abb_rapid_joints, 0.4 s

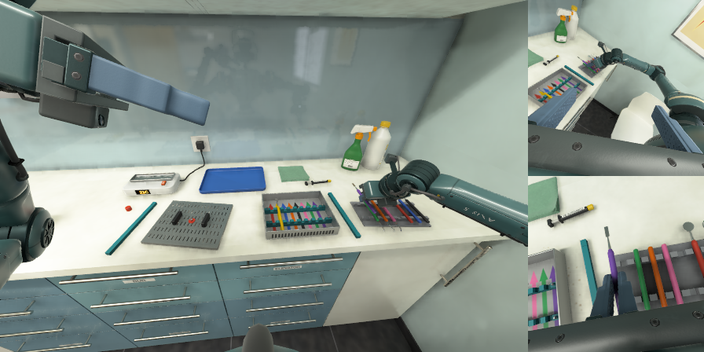R joints 62 66 -64 104 -122 63 39, 559 -353 80, 59 0 -81, 1 -100 1, 8. L joints 73 34 -14 126 -76 87 31, 326 73 418, 21 -89 -41, -90 -33 27, 110. Torso joints 421. Base. Head -1 34. Camera 118 -2 468, 83 -2 -55, -3 -100 0
T_ROB_R: MoveAbsJ [62.0,66.4,-64.0,103.5,-122.4,63.2,38.6], vmax, fine, tool0;
T_ROB_R: g_MoveTo 8.0;
T_ROB_L: MoveAbsJ [72.9,33.5,-13.9,125.8,-75.8,87.4,30.8], vmax, fine, tool0;
T_ROB_L: g_MoveTo 110.0;
Set_torso [421.2];
Set_base [0.0,0.0,0.0];
Set_head [-1.5,33.6];

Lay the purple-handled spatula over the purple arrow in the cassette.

T_ROB_R: MoveAbsJ [64.3,54.1,-67.5,109.5,-131.2,72.8,52.0], vmax, fine, tool0;
T_ROB_R: g_MoveTo 0.0;
T_ROB_L: MoveAbsJ [73.0,33.5,-13.9,125.8,-75.8,87.4,30.8], vmax, fine, tool0;
Set_base [-0.1,0.1,0.0];
Set_head [-1.3,33.5];
